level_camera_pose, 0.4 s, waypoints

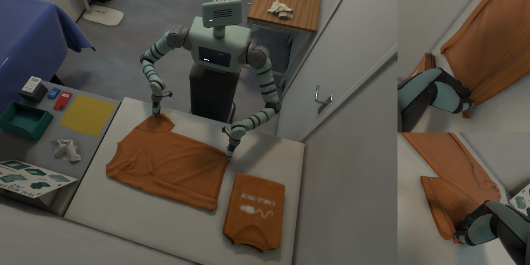R -250 1301 724, 0 100 0, -31 0 -95, 0, tips 12 32 105, 18 40 105, 4 41 105. L 180 1301 449, 0 100 0, 31 0 95, 0, tips 13 -30 105, 19 -42 105, 2 -41 105. Base. Camera 1315, 1 91 42, 100 -1 0
R437825431500600500469500405000t500500500i500500500m500500500 L545825362500600500531500595000t500500500i500500500m500500500 B500500500

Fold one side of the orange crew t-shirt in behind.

R436822428500600500471500404001t504523490i497484492m500495497 Lt502474489i496515493m502506497
